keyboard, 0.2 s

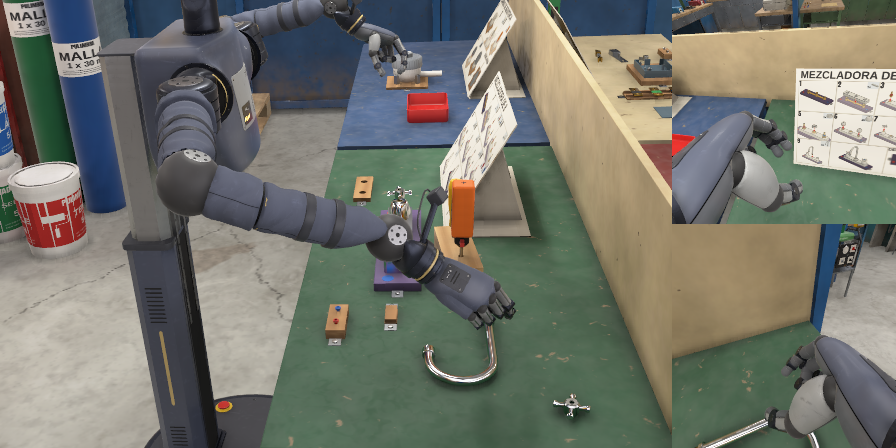R 214 706 1126, 42 79 44, 72 1 -70, 27, tips 15 17 124, 15 76 125, 6 43 74, -10 40 66, -21 39 60. L 112 554 2046, 19 87 -46, -92 0 -39, 38, tips 15 -21 124, 23 -74 125, 6 -73 126, -10 -41 66, -21 -39 60. Base. Camera 838, -2 43 90, 100 6 0

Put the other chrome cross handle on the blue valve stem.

R> d36 f4 s41 i1 e8 l1 x1
